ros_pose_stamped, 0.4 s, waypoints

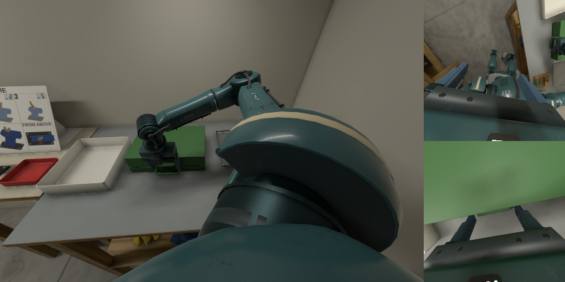R 419 -316 61, 9 -12 -99, -85 -52 -1, 86. L 309 169 563, 0 0 -100, 0 -100 0, 110. Base. Head -60 41. Camera 71 -73 518, 38 -66 -65, -87 -50 0
right_pose: {position: {x: 0.4189, y: -0.3157, z: 0.0607}, orientation: {x: 0.870, y: -0.487, z: 0.068, w: 0.033}}
right_gripper: {position: 0.0859}
left_pose: {position: {x: 0.3092, y: 0.1694, z: 0.5632}, orientation: {x: 1.000, y: 0.001, z: 0.000, w: 0.001}}
left_gripper: {position: 0.1100}
base: {forward: 0.0000, left: 0.0000, turn_left: 0.000}
head: {pan: -1.051, tilt: 0.710}

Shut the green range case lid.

right_pose: {position: {x: 0.4158, y: -0.3101, z: 0.1052}, orientation: {x: 0.870, y: -0.487, z: 0.069, w: 0.032}}
left_pose: {position: {x: 0.3095, y: 0.1692, z: 0.5630}, orientation: {x: 1.000, y: 0.001, z: 0.000, w: 0.001}}
base: {forward: -0.0001, left: 0.0000, turn_left: 0.000}
